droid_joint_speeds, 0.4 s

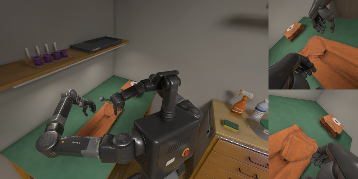R joints 112 -3 -99 96 -107 104 -48, 460 73 87, 4 2 -100, 82 -57 2, 32, tips 15 23 125, 21 70 125, 4 71 126, -12 71 122, -28 73 109. L joints 84 57 -64 88 109 -76 -43, 526 252 88, -4 -5 -100, -30 95 -3, 38, tips 15 -20 124, 21 -73 125, 4 -74 125, -12 -74 122, -28 -76 109. Torso joints 188. Base. Camera -257 405 776, 71 -47 -52, -51 -86 8

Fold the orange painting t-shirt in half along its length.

[0.01, -0.24, 0.04, -0.04, -0.02, -0.02, -0.02, 0.66, 0.000, 0.000, 0.000, 0.000, 0.000, 0.000, 0.000, 0.000, 0.000, 0.000, 0.000, 0.000, 0.000, 0.000, 0.000, -0.03, 0.00, 0.01, 0.00, 0.05, -0.07, -0.15, 0.60, 0.000, 0.000, 0.000, 0.000, 0.000, 0.000, 0.000, 0.000, 0.000, 0.000, 0.000, 0.000, 0.000, 0.000, 0.000, 0.000, 0.000, 0.000, 0.000]
